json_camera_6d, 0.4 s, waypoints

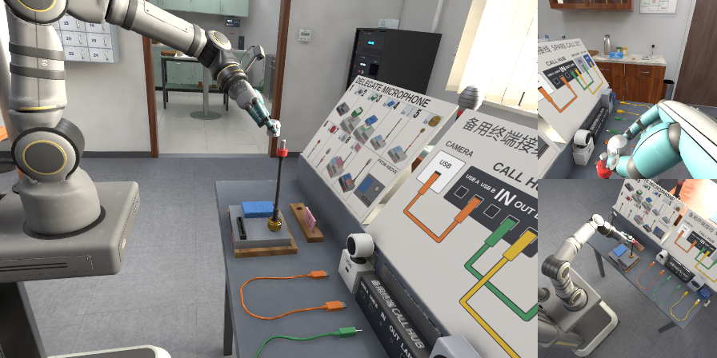R 7 -108 659, 62 71 34, 1 42 -91, 11, tips 13 22 104, 13 53 105, 6 38 53. Base. Camera 1266, 8 -90 -42
{"arm": {"position": [0.007, -0.108, 0.659], "rotation": [0.787, -0.562, -0.255, 0.009, 0.423, -0.906], "gripper": 0.011, "thumb": [0.013, 0.022, 0.104], "index": [0.013, 0.053, 0.105], "middle": [0.006, 0.038, 0.053]}, "base": [0.000, 0.000, 0.000]}

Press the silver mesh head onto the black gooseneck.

{"arm": {"position": [0.018, -0.106, 0.661], "rotation": [0.786, -0.559, -0.262, 0.000, 0.424, -0.906], "gripper": 0.000, "thumb": [0.016, 0.050, 0.093], "index": [0.018, 0.026, 0.092], "middle": [0.006, 0.038, 0.053]}, "base": [0.000, 0.000, 0.000]}
